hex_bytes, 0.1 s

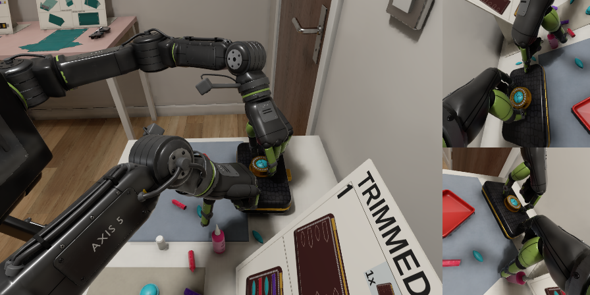R -2 426 318, 3 100 1, 85 -3 52, 73, tips 15 -12 123, 15 108 123, 6 43 75, -10 40 66, -21 39 60. L 68 415 423, 0 100 0, -42 1 91, 32, tips 13 -14 124, 14 -79 125, 7 -43 65, -9 -41 58, -22 -40 53. Base. Camera 475, -4 66 75, 100 5 0

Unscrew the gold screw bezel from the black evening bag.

8008008008008008004308008008008008008008008008008008008008008008008017F98018007F5808D8D8027E37FA8018177FA800800800800800800800800800800800800
